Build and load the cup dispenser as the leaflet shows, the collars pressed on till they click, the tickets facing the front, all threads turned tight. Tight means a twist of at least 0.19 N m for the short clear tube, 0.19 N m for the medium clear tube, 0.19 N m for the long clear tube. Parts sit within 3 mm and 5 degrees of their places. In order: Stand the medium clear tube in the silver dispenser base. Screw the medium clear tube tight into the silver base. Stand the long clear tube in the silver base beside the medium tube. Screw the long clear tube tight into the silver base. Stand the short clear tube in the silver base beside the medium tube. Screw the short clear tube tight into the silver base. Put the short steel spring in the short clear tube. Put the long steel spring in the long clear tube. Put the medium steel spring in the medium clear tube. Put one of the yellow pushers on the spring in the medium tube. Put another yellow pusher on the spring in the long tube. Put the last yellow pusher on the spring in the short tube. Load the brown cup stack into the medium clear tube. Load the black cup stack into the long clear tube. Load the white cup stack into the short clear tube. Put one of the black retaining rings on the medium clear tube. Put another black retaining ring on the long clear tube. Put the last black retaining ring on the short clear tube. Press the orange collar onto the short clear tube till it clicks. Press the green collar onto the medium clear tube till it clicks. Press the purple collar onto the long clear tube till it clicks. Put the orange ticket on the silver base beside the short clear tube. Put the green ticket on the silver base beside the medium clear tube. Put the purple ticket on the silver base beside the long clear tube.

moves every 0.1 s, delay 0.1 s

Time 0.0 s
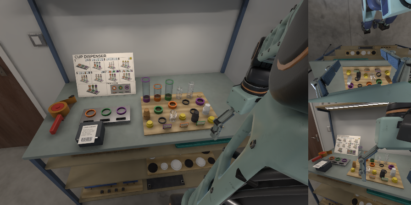C541 R563603332500600501407500464138e522501261

hold
B505501494
B516502480
B531504462
B543505448
B547505442
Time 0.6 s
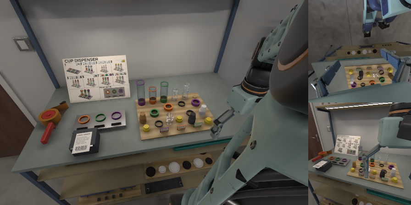C541 R563603332500600501407500464138e522501261

B545504443
B537504453
B525503469
hold
hold
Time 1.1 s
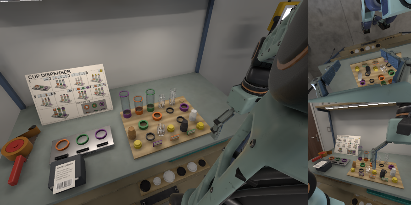C541 R563603332500600500407500464138e523501260

hold
hold
hold
hold
R500498500500500500460
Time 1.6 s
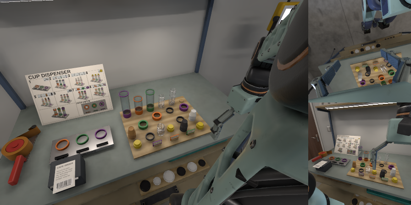C541 R563603332500600501407500464138e522501261

R497491505500500500460
R493484511501499500460
R486486520502497501460
R480492529502495503460
R475499537503494503464
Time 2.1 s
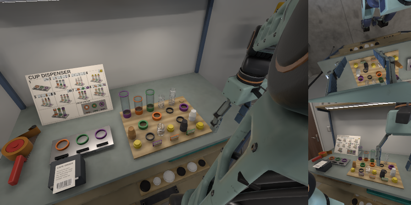C541 R557598341498600503408499460085e522501263

R472504541504493504500
R471508542505492504500
R472510542506491504500
R471511542506491505500
R471511542506490505500
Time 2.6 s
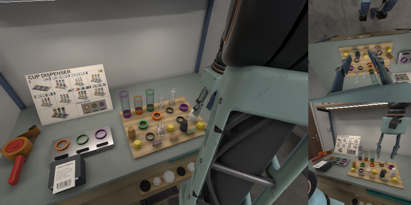C541 R541602363490599510416497446063e520502279

R471512543507490505500
R472512542507490505500
R472511542507490505500
R472511542507490506500
R472511542507490506500
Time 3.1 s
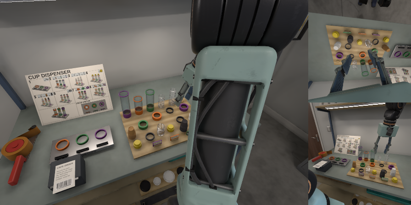C541 R525608386478596517428496431063e517507296

R472511542506490505500
R471512542506490505500
R471512542506491505500
R473512541506492504500
R474512540506492504500
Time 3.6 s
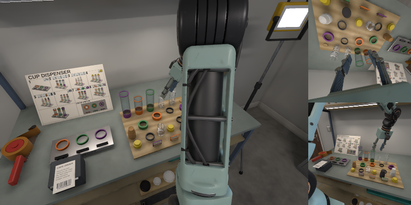C541 R509614409466592521442497418063e516516314

R476513536505493504500
R479514532505495503500
R483514526504496502500
R486514520503497502500
R492514514
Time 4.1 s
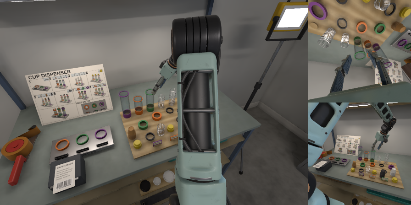C541 R498622424459589522451499413063e516527327

R495512509
R498507504
hold
hold
hold
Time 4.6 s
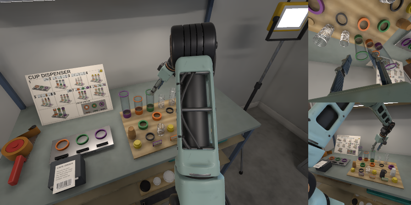C541 R496625426459588523451500413063e516529330

R496511502
R491522503e493509508
R488529504
R487530504
R490528504
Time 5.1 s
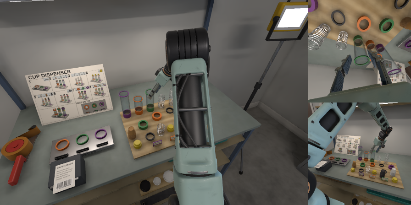C541 R492636428459588523451500413063e513534334

R492524504
R494518503
R495513502
R497507501
hold
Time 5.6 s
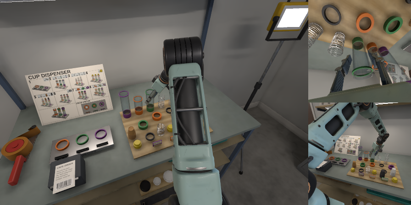C541 R489646429459588523451500413063e513539338

hold
R500500500500500500476
hold
hold
hold
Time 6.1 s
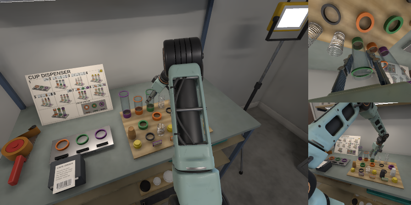C541 R489646429459588523451500413050e513539338

hold
hold
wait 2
R501491499
R501482497
R502474489
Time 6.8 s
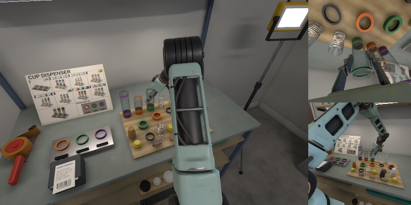C541 R489642429459588523451500413050e513537336

R503472479
R502469471500501500500
R497467465
R489471461499501500500
R481477458499502500500
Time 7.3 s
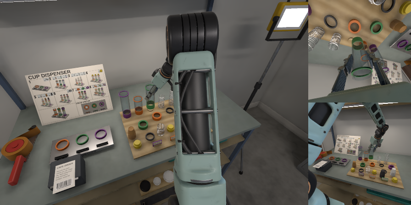C541 R488626413460588525449501414050e512520319

R473484458499502500500
R468491460499502500500
R463498462
R461501465499502500500
R460503468499502500500
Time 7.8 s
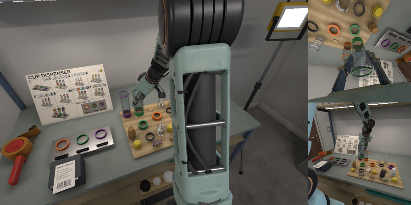C541 R470622391461588526445500416050e508510301

R458504470499502500500
R456504473500502500500
R454504476500502500500e483498487
R453504478500502500500
R451504481500502500500
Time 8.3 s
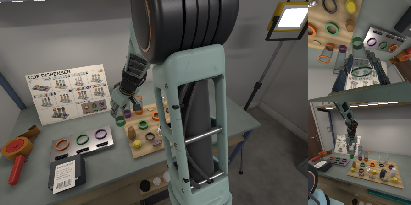C541 R446624377462588528442500419050e500508294

R450504484500502501500
R449504487500502501500
R450504490500502500500
R452504492500502500500
R455505493500502501500
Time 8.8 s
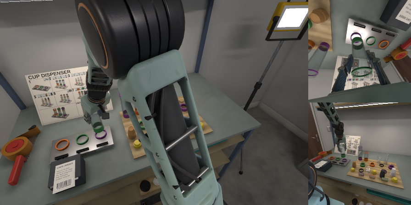C541 R419626370464589529438500421050e486512293

R459507493
R467509494501501501500
R473510495
R482511497
R490512499500500500500
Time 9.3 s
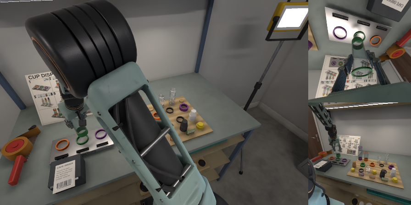C541 R402632367463588530437500422050e474517293

R496507500
R499502500
hold
hold
R499503497
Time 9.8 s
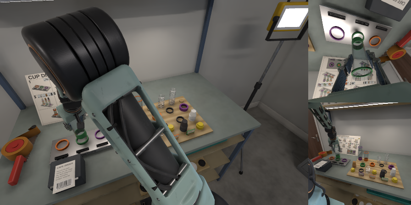C541 R401634367463588530437500422050e473519293

R498507495
R498510496
R499512498
hold
hold
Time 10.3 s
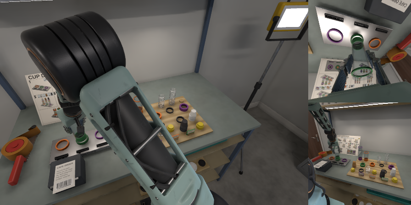C541 R400639365463588530437500422050e471520294

R501499500
R500500500
hold
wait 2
R500500499
hold
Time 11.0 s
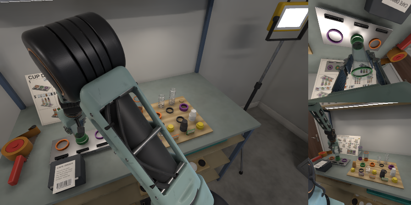C541 R400639365463588530437500422050e471520295

hold
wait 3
R500502501
R500504501
R500503500
hold
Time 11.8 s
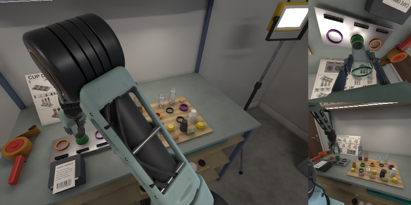C541 R400640365463588529437500422050e471520295

hold
R500499500500500500520
hold
hold
hold
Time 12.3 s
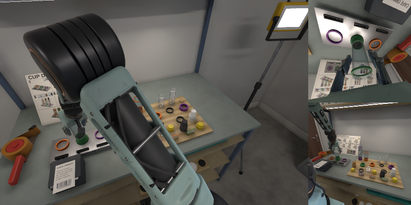C541 R400640365463588529437500422070e471520295

R500499500499500499500
R500494500495500495500
R499488501492500490500e483508492
R499485501490500487500
R499484501490500487500
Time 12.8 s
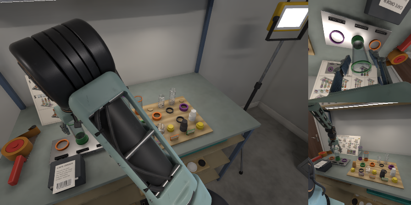C541 R400635365475595520437499422070e466523293

R501485502490500487500
R500485501490500487500
R499485501490500487500
R499486501491500489500
R500492500494501493500
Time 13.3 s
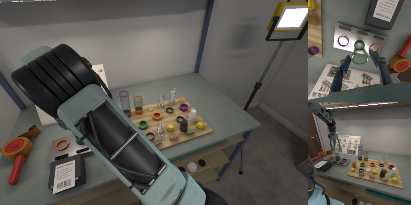C541 R400627366498600502437500422070e457534300

hold
R500500500
hold
R500500500500500500478
hold
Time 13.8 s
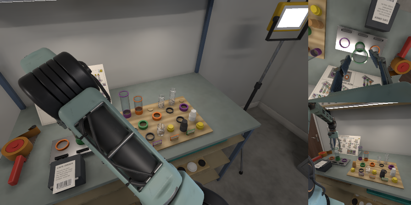C541 R400626366500600500437500423068e456536301

R500501500500503501500
R500501500500521501500
R500501500500540500500
R500501500500548500500
R501501500500550500500
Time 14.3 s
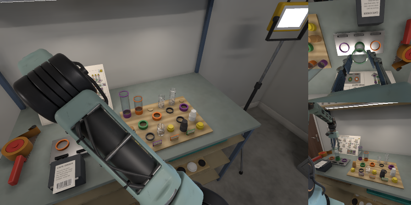C541 R400626365500600500407500462055e455537299

R500501500500551500504e491505491
R500501500500551500500
R500501500501549500500
R500501500501550500500
R500501500500551500500
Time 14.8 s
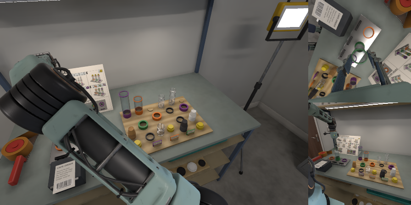C541 R400627365500600500415500553055e450539295

R500501501500551500500
R500501501500550500500e491508492
R500501500500550500500
R500501500501551500500
R500501501501551499500
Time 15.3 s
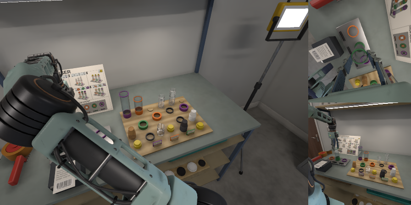C541 R400627365499600500495500600055e447543292

R500501501500550499500
R500500501500547500515
R500500501501529500500
R500500500500510500500
hold
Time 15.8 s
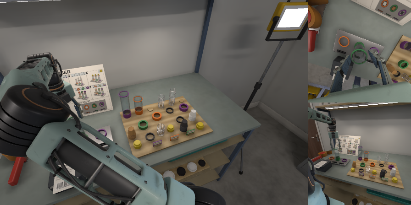C541 R400627366500600500556500583070e444545290

R500500500500496500500
R500500500500477500500e501499500
R500500500500457500500
R500500500500448500500
R500500500500446500500
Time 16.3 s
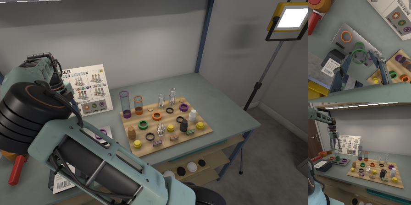C541 R400627365500600500506500600070e446543292

R500500500500446500500
R500500500500446500500
R500500500500446500500e506495505
R500500500500445500500
R500501500500446500500
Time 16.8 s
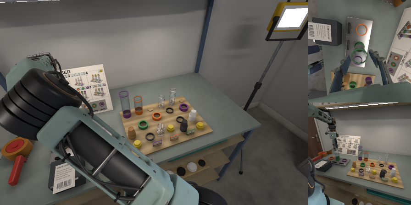C541 R400627365500600500417499556070e450540295

R500500500500446500500
R500499500500445500500
R500500500500446500500
R500500500499446500500e506498507
R500500500499447499500
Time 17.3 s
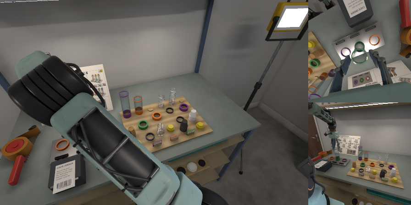C541 R400627366499600500409499459070e455537299

R500501499500446500500
R501500500500446500500
R501500500500445500500
R499500501500446500500
R500500500500447500500
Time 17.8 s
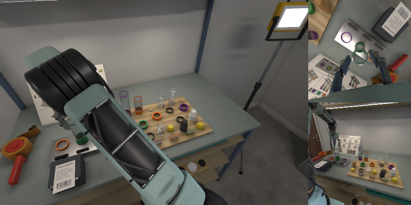C541 R400627365500600500489500401070e459535304

R500500500500447500500
R500500499500446500500e505499506
R500500500500446500500
R500500500500446500500
R500500500500446500500
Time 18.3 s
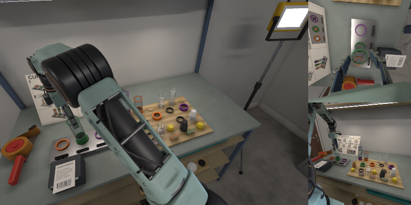C541 R400627365499600500579501438070e463534308

R500500500500446500500
R500500500500446500500
R500500500500446500500
R499500500500449499500
R500500500500468499500
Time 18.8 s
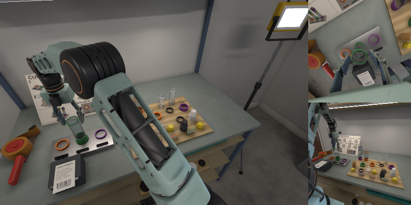C541 R400627365500600500594500533070e467534313

R500500500499489500500
hold
hold
R500500500500500501478
R500500500500504501500e499498496
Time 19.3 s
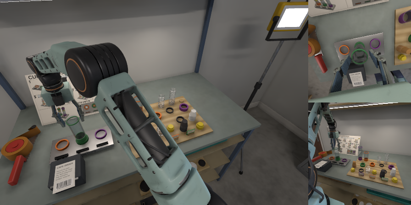C541 R400627365499600500591501542070e468534314

R500500500500523501500e495498493
R499500500500543500500
R500500500500553500500
R500500500500554500500
R500500500500554500500
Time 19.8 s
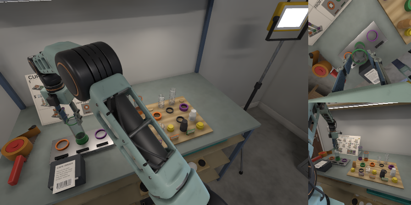C541 R400627365498600500595502470055e465534310

R500500500499554500500
R500500500499554500500
R500500500500554499500
R500500500500554499500e489503490
R500500500499554500500
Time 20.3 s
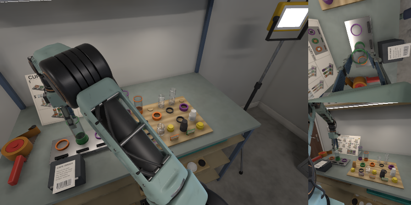C541 R400627365498600500524501403055e461534305

R500500500499554500500
R500500500499554500500
R500500500499554500500
R500499500498554500500
R500499500498554500500e489506493
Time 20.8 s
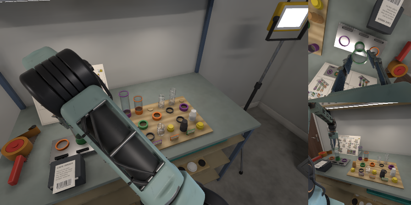C541 R400627365499600500429499429055e457535301

R500499500499554500500
R500500500500554500500
R500500500500555500500
R500499500500554500500
R500499500500554500500
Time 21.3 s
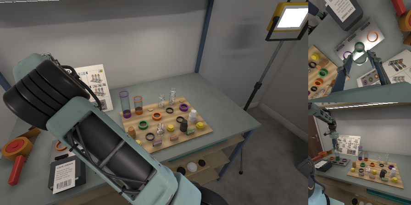C541 R400628365499600500403499525055e452538297

R500499500500553500500
R500499500500554500500e491507491
R500499500500554500500
R500499500500555500500
R500499500500554500500
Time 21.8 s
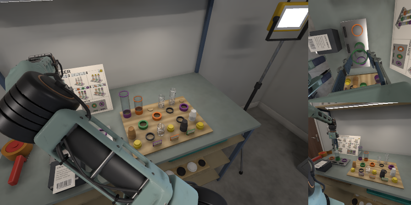C541 R400628365498600500471500596055e448542293

R499499500499554500500
R499499500499553500500
R499499500499550500511e491510495
R500499500499531500500
R500500500499511499500
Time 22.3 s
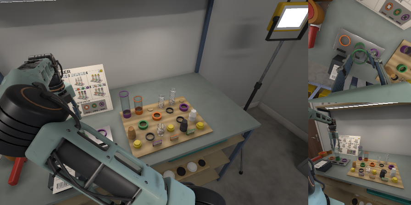C541 R399627365498600500555501584065e444545290

hold
R501501500500496500500
R501500500500477500500
R500500500501457500500
R500500501501448500500
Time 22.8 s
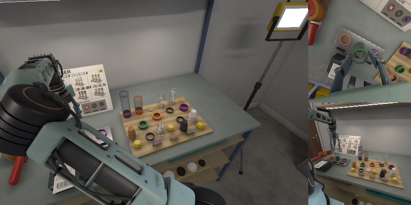C541 R399628365499600500526500597066e445544291

R500500499500446500500
R500500500500445500500e507494506
R500500500500446500500
R500500500500446500500
R500499500500446501500
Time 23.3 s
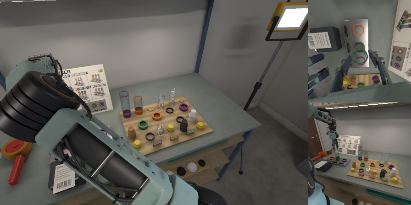C541 R399628365499600499430500572066e450540295

R500500500501447501500
R500500500501447500500e506495505
R500500500500446500500
R500501500500446500500
R501500500501446500500
